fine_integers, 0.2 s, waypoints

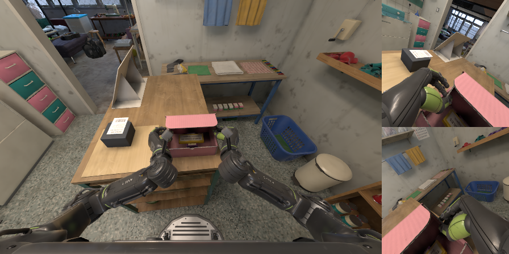R 461 -116 141, 76 46 -45, 52 -85 0, 0, tips 15 35 124, 23 50 126, 6 49 123, -10 43 56, -22 42 51. L 448 95 139, 80 -38 -47, -43 -90 -1, 10, tips 18 -37 123, 23 -71 124, 7 -54 129, -10 -43 56, -22 -42 51. Base. Head 0 48. Camera 98 -1 563, 67 0 -74, 0 -100 0
46146,-11568,14140,-23698,-6745,-14528,0,1504,3467,12366,2333,5012,12567,582,4868,12345,-1026,4280,5591,-2204,4217,5070,44799,9482,13947,24536,-5617,14840,1038,1801,-3713,12272,2259,-7061,12410,652,-5440,12856,-1049,-4283,5572,-2182,-4163,5116,0,0,0,0,8385

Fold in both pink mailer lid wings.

45243,-11039,11725,-23055,-7044,-14678,0,1653,5932,11327,1845,3141,11707,586,4424,12127,-1062,4230,5570,-2165,4219,5064,44121,9166,11869,23787,-5794,15239,0,1813,-5798,11357,2264,-7104,12491,452,-3240,11656,-1074,-4321,5542,-2136,-4158,5121,5,5,2,0,8385
